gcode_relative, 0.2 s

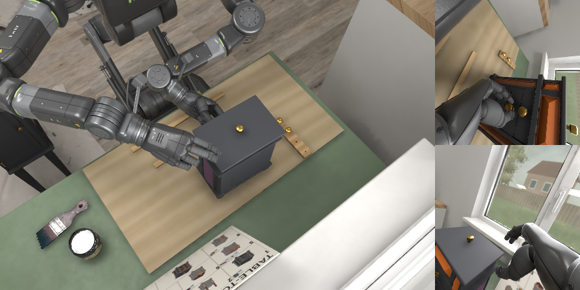R 619 -189 1088, 35 50 -79, 79 29 53, 60, tips 15 9 125, 24 84 125, 7 84 126, -10 40 66, -22 39 59. L 531 -70 936, 99 -10 5, -11 -71 70, 11, tips 14 -33 124, 23 -59 125, 6 -59 126, -10 -43 55, -22 -42 51. Base. Camera 926 -383 1887, -34 26 -90, 59 80 1

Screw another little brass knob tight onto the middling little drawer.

T1 G91 G1 X0.0 Y0.0 Z0.0 A0.0 B0.0 C0.0 S60.3
T2 G91 G1 X0.1 Y-0.1 Z0.5 A-2.0 B0.0 C0.0 S0.0
T2 M100 (thumb) -1.0 16.5 6.0
T2 M100 (index) 1.3 -7.1 2.8
T2 M100 (middle) 0.7 -7.6 3.7
